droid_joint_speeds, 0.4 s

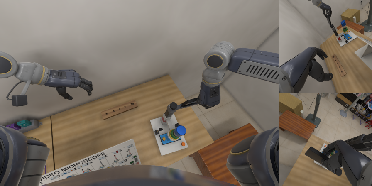R joints 60 96 -104 112 95 -92 -143, 358 -286 353, 36 -1 -93, -90 -27 -35, 9, tips 15 35 123, 23 59 125, 6 59 125, -11 43 56, -22 42 51. L joints 91 76 -84 118 106 -74 -44, 343 245 411, 0 0 -100, -36 93 0, 59, tips 15 -9 124, 24 -84 126, 6 -84 125, -10 -41 66, -21 -39 59. Torso joints 828. Base. Head 0 60. Camera 100 0 852, 49 0 -87, 0 -100 0

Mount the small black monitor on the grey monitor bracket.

[0.04, -0.02, -0.07, 0.12, -0.15, 0.10, 0.11, 1.00, 0.000, 0.000, 0.000, 0.000, 0.000, 0.000, 0.000, 0.000, 0.000, 0.000, 0.000, 0.000, 0.000, 0.000, 0.000, -0.01, 0.01, 0.01, -0.01, 0.01, 0.00, 0.00, 0.38, 0.000, 0.000, 0.000, 0.000, 0.000, 0.000, 0.000, 0.000, 0.000, 0.000, 0.000, 0.000, 0.000, 0.000, 0.000, -0.004, 0.000, 0.000, 0.000, 0.00, 0.00]
